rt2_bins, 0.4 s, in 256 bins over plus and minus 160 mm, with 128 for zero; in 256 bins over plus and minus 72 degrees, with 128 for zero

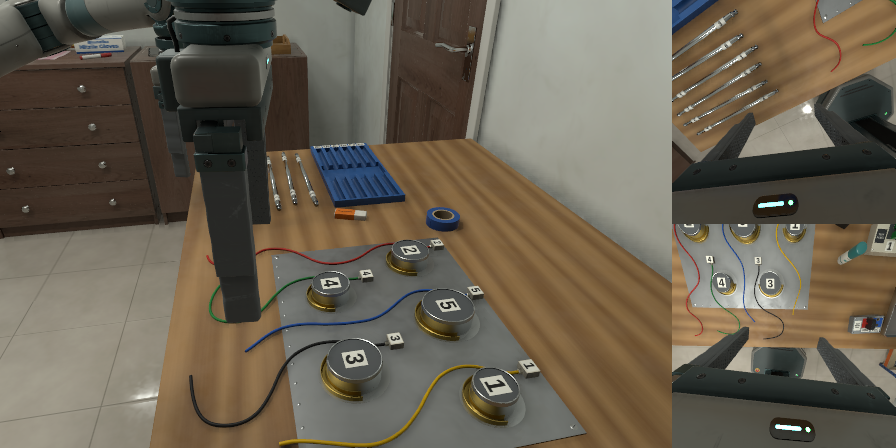R 592 31 1020, 0 0 -100, 0 -100 0, 128. L 446 492 926, 0 0 -100, -20 -98 0, 111. Camera 638 -288 1228, 7 86 -50, 100 -8 1

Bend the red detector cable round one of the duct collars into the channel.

0 116 70 128 128 128 128 0 152 93 119 128 128 73 110
